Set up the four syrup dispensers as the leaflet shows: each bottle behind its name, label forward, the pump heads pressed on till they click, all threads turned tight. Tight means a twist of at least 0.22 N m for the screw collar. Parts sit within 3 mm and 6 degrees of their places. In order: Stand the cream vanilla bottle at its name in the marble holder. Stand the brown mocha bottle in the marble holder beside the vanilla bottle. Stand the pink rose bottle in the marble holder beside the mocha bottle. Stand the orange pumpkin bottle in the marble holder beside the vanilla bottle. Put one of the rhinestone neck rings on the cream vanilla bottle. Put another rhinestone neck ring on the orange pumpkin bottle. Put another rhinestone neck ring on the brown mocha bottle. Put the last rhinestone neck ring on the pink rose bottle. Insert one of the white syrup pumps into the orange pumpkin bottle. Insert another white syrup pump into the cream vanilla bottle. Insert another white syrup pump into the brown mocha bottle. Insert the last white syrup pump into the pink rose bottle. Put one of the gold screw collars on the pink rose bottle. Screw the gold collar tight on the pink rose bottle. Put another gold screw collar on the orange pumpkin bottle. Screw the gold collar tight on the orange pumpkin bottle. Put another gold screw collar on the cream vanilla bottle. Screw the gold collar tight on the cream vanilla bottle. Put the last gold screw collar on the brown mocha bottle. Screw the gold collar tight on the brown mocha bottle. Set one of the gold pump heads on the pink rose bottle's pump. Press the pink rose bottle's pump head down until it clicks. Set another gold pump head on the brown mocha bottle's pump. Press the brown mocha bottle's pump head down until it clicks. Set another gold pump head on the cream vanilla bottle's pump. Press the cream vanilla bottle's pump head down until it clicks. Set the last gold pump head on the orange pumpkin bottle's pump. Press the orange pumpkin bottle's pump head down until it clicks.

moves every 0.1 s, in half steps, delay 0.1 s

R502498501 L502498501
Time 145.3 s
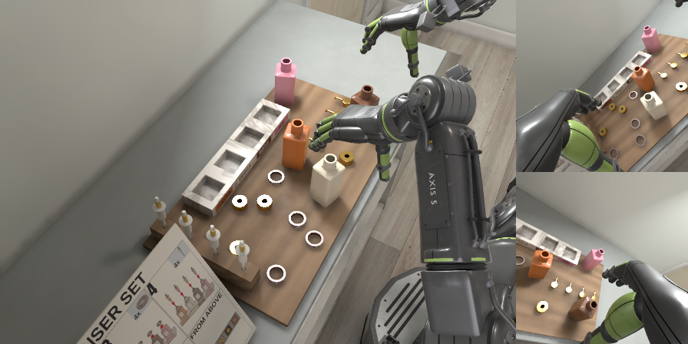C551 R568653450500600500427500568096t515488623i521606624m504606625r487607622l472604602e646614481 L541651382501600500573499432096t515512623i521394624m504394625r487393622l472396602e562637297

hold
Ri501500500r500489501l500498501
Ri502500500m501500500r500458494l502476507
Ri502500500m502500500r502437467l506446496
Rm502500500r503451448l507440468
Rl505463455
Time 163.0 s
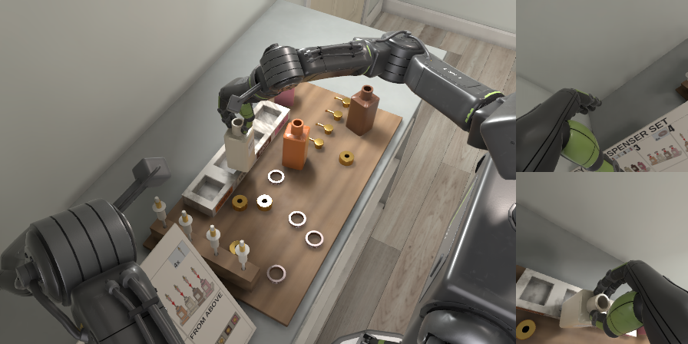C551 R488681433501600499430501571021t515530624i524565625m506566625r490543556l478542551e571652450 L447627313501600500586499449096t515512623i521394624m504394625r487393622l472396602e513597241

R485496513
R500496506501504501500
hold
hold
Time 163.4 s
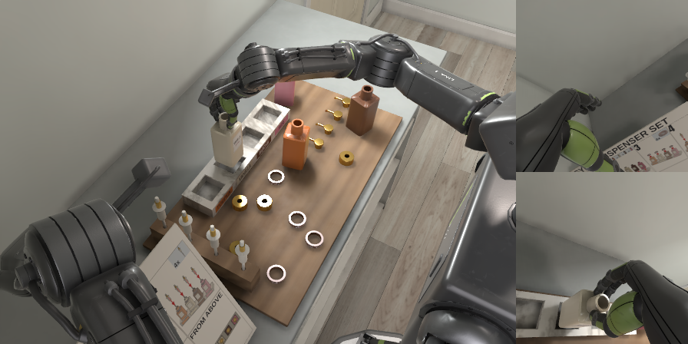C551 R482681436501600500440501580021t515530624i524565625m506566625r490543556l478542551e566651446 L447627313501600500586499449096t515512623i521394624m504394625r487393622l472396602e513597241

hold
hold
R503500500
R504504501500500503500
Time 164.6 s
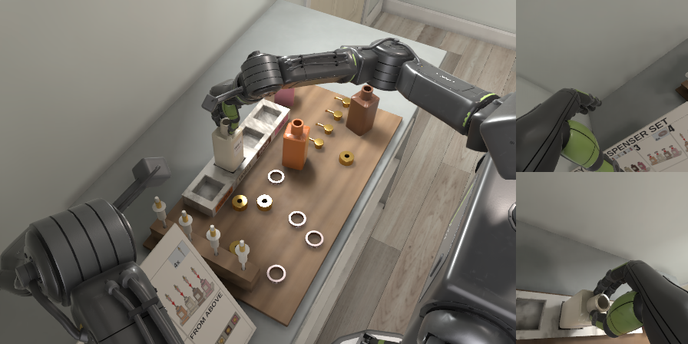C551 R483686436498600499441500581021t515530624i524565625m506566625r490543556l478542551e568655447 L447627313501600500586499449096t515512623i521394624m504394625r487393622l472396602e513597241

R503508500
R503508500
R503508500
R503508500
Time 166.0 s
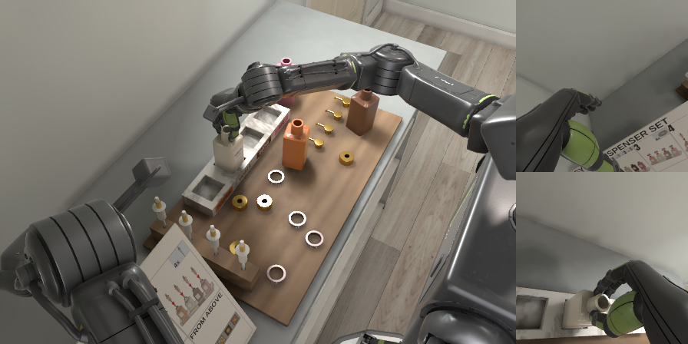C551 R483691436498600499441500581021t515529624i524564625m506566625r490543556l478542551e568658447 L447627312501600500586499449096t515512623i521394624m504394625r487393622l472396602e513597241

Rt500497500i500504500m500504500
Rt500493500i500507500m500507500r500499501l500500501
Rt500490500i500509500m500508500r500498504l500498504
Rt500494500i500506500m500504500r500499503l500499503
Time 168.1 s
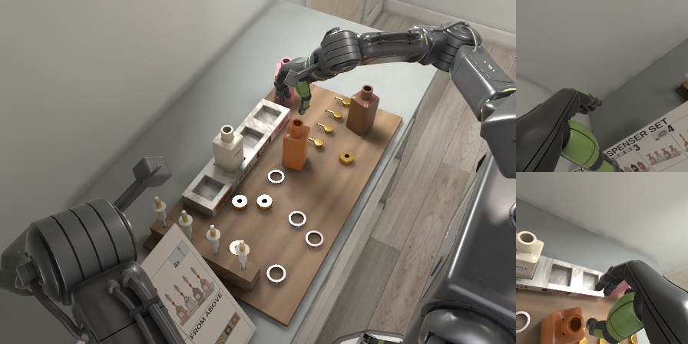C551 R523684453500600500440500580044t515517624i524576625m506576625r490540566l478539560e604654461 L447627313501600500586499449096t515512623i521394624m504394625r487393622l472396602e513597241

R602498541
R602498541
R599498541
R599498541
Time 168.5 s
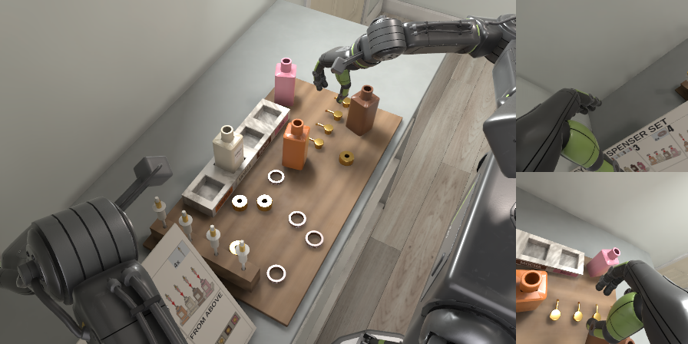C551 R545684462500600501440499580044t515517624i524576625m506576625r490540566l478539560e632649459 L447627313501600500586499449096t515512623i521394624m504394625r487393622l472396602e512597241

R594500537499498499500
R574498529
R552498521500500500500e553478467
R531498513e531492479
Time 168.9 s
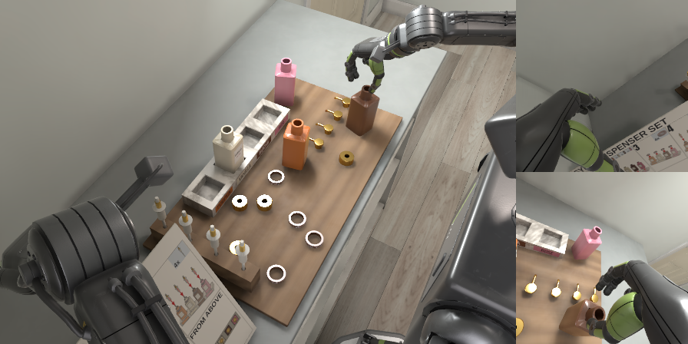C551 R564684470500600500439500579044t515517624i524576625m506576625r490540566l478539560e654640450 L448627313501600500586499449096t515512623i521394624m504394625r487393622l472396602e512597241

R517498505
R507498501
hold
hold
R501518501t500501500
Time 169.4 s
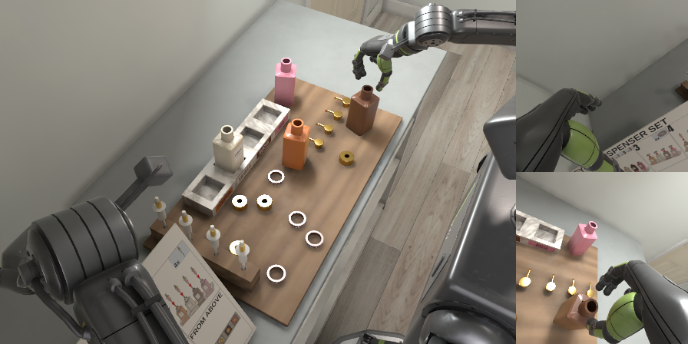C551 R567684471500600500439500579044t515517624i524576625m506576625r490540566l478539560e659638446 L447627313501600500586499449096t515512623i521394624m504394625r487393622l472396602e512597241

R501536501t501506500i500498500m500498500l501500499
R503542503t500503500i500497500m500497500l501500500
R503536503t500504500m500498500
R501520501t500503500i500496500m500496500
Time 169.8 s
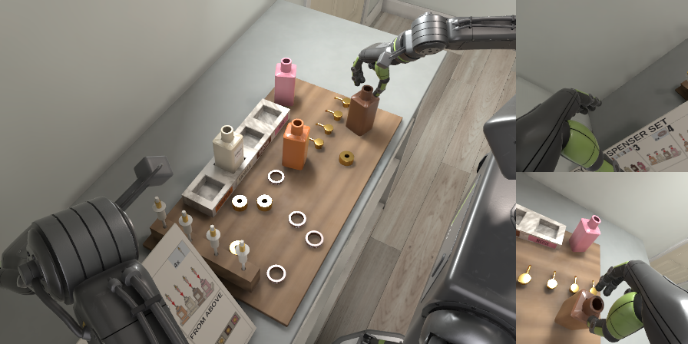C551 R567691472500600500439500579038t515521624i524574625m506575625r490540566l479539559e659638446 L447627313501600500586499449096t515512623i521394624m504394625r487393622l472396602e512597241

R500506500t500511500i500488500m500489500
Rt500511500m500489500
Rt500504500i500498500m500495500
Rt501505498i499500499m500502499r500500499l500500499
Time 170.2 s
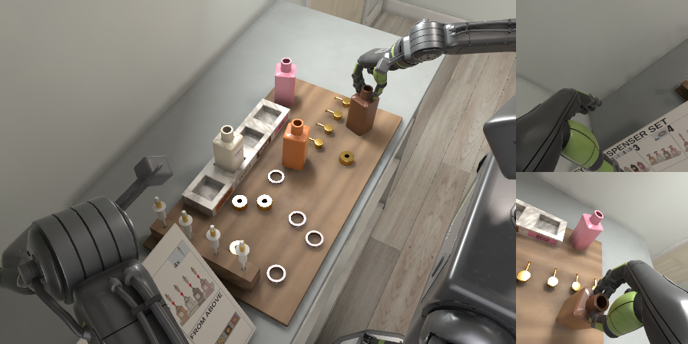C551 R567694472500600500439500579023t515527625i524565626m506565625r490540566l479539560e659638447 L447627313501600500586499449096t515512623i521394624m504394625r487393622l472396602e512597241

Rt501511496i499496498m500500498r500500497l500500497
Rt501509497
R500494497t501509498i499492498m500495499r500500497l501500497
R500474497500504500500r500500497l501501497
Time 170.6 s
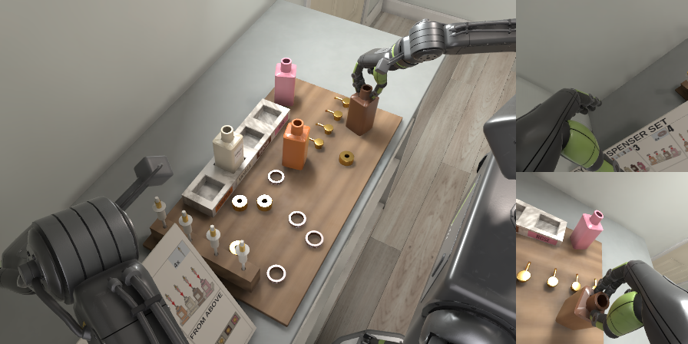C551 R567694472500600500439500579022t515530624i524567625m506566624r490540563l479539557e659638447 L447627313501600500586499449096t515512623i521394624m504394625r487393622l472396602e512597241

R499448499500510500500
R487424496500522500500t501512497i499492498r500500497l500500498
R473412491500532500500t502514496m500496499l500500498
R449420487500536500500t502515495i499491497m500495498r500501497l500500498
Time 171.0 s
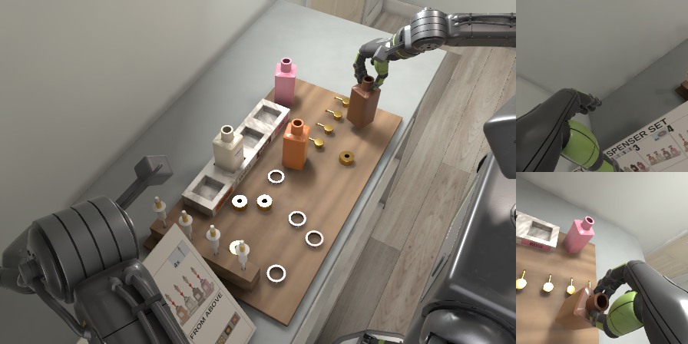C551 R566684472500600500446500584021t515529624i524566625m506564624r490540560l479540554e656639448 L448627313501600500586499449096t515512623i521394624m504394625r487393622l472396602e512597241

R426436482501536499500l500501498e364536562
R412454480501534499500t502515496i498489498m500494498e346528549
R405466479501532499500r499501499l500501499e342516533
R402474476500532500500e352490517
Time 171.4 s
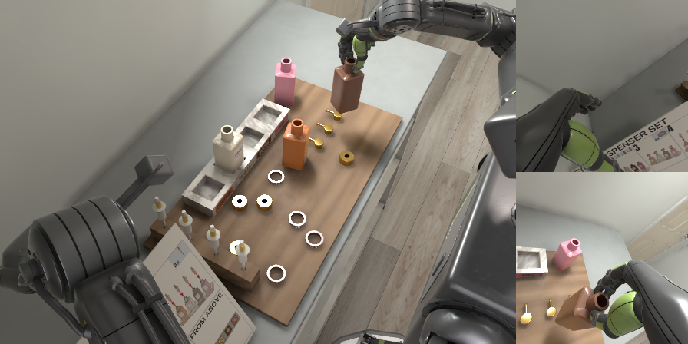C551 R551670469500600500471500596020t515530624i524566625m506564624r490541557l479540552e630646460 L447627313501600499586499449096t515512623i521394624m504394625r487393622l472396602e512597241

R404472473500530500500e374452502 Le500500500
R407470476500530500500t502516495r500502499l500501499e388428490
R409470477503532500500e392422477
R407472478503530500500e390430465
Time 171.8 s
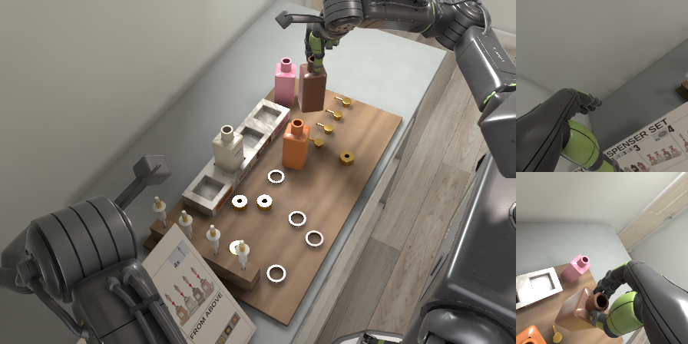C551 R529665464500600499494501600020t515529624i524565626m507564625r490542557l478541551e601638461 L447627313501600500586499449096t515512623i521394624m504394625r487393622l472396602e513597241

R406474477500530500500e393438453
R406478477499532501500e394440441
R409486477501532501500e396446429
R422514481501538501500e405466426
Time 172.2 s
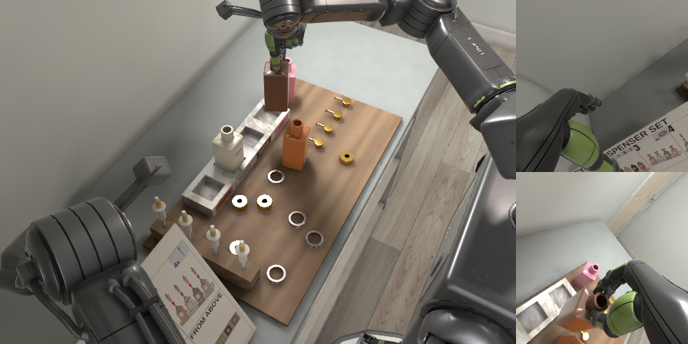C551 R508660459501600499518500598020t515529624i524566626m507564625r490543556l478542550e577624451 L447627313501600500586499449096t515512623i521394624m504394625r487393622l472396602e513597241

R442550486501542501500e416492432
R470576494501538501500e441512452
R493584499500530503500e463530478
R504566504499522501500e480534492
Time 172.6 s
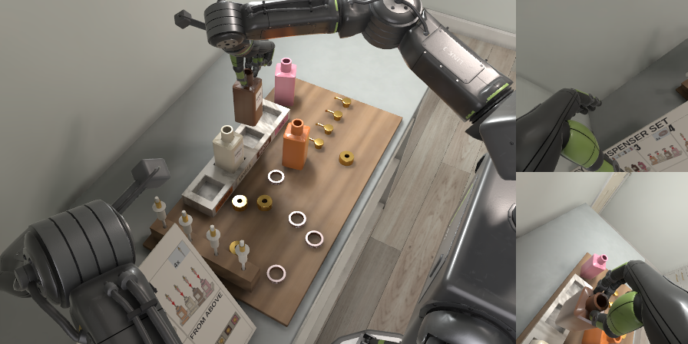C551 R494670456501600500546499589020t515529624i524566626m507564625r490543556l478542550e559620437 L447627312501600500586499449096t515512623i521394624m504394625r487393622l472396602e513597241

R506544503500514500500
R504520498
hold
hold
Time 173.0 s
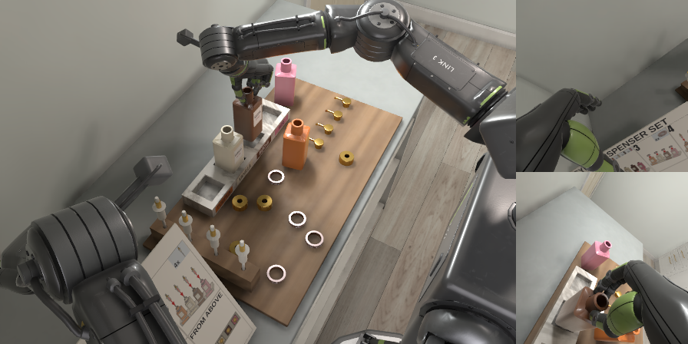C551 R494681456501600500556499583020t515529624i524566626m507564625r490543556l478542550e556626436 L447627313501600500586499449096t515512623i521394624m504394625r487393622l472396602e513597241

hold
hold
hold
R506496503
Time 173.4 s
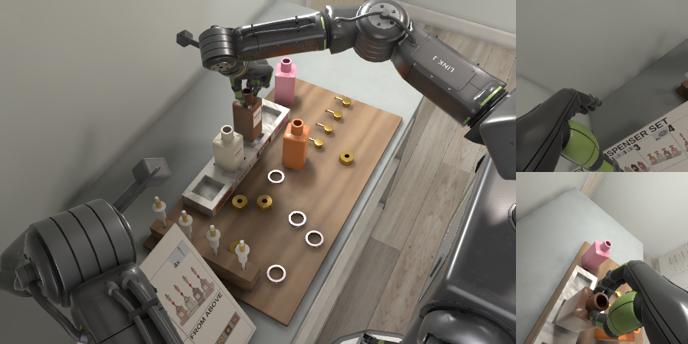C551 R494681456501600500556499583020t515529624i524566626m507564625r490543556l478542550e556626436 L447627312501600500586499449096t515512623i521394624m504394625r487393622l472396602e513597241

R506496503t503516495i498489496
hold
hold
R504500501
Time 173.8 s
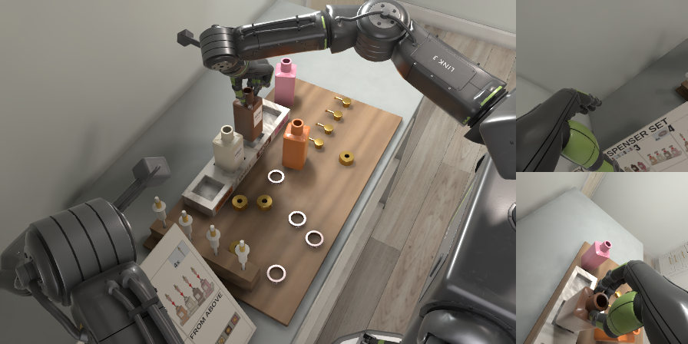C551 R494681456501600500556499583020t515529624i524566626m507564625r490543556l478542550e556626436 L447627313501600500586499449096t515512623i521394624m504394625r487393622l472396602e513597241

R506504500501500501500
R507508498504500501500
R506508500504500501500
R506508500
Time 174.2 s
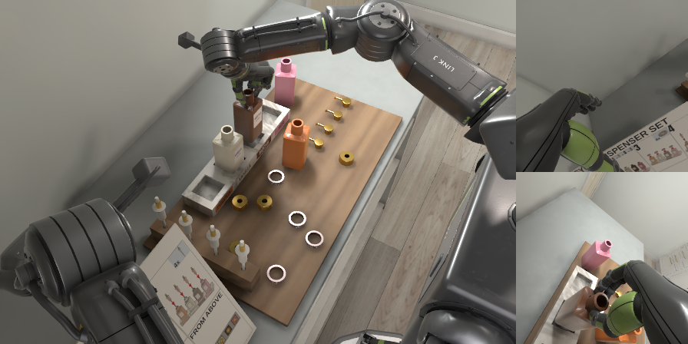C551 R495683456500600502556498583020t515529624i524566626m507564625r490543556l478542550e557626436 L447627313501600500586499449096t515512623i521394624m504394625r487393622l472396602e513597241

R506508500501500501500
R504506501
R504506501
R503508500
